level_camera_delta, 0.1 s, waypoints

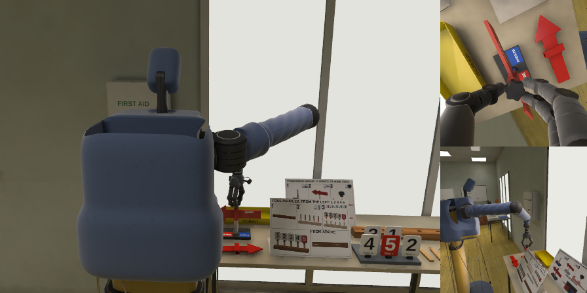R 101 837 1946, 0 100 0, -50 0 -87, 30, tips 0 -27 176, 15 25 178, -15 25 178. Base. Camera 1040, 0 25 97, 100 -1 0

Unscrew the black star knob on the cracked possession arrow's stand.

R496500500500432500486t500513495i500492497m500491497 B500500500
